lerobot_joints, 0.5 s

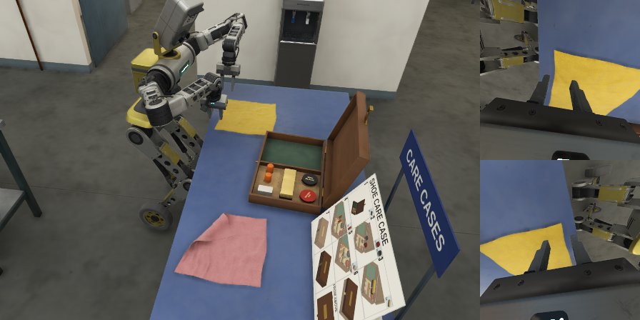R joints 115 58 -101 132 112 -76 -23, 310 -144 84, -2 24 -97, -100 -9 0, 40. L joints 111 50 -94 136 108 -75 1, 289 100 84, 2 -25 -97, 100 9 0, 40. Torso joints 280. Base. Camera 761 -1441 1037, -18 73 -66, 96 27 3
{"right_j1.pos": 115.2, "right_j2.pos": 57.9, "right_j3.pos": -101.1, "right_j4.pos": 131.8, "right_j5.pos": 112.4, "right_j6.pos": -76.0, "right_j7.pos": -23.3, "right_grip.pos": 37, "left_j1.pos": 110.7, "left_j2.pos": 50.0, "left_j3.pos": -93.6, "left_j4.pos": 136.3, "left_j5.pos": 107.8, "left_j6.pos": -74.6, "left_j7.pos": 0.8, "left_grip.pos": 36, "t1.pos": 280.0, "forward.pos": 0.0, "left.pos": 0.0, "turn_left.pos": 0.0}

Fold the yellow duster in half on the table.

{"right_j1.pos": 115.3, "right_j2.pos": 58.2, "right_j3.pos": -101.1, "right_j4.pos": 131.9, "right_j5.pos": 112.4, "right_j6.pos": -76.1, "right_j7.pos": -23.4, "right_grip.pos": 37, "left_j1.pos": 110.8, "left_j2.pos": 49.7, "left_j3.pos": -93.6, "left_j4.pos": 136.3, "left_j5.pos": 107.8, "left_j6.pos": -74.6, "left_j7.pos": 1.0, "left_grip.pos": 37, "t1.pos": 280.0, "forward.pos": 0.0, "left.pos": 0.0, "turn_left.pos": 2.8}
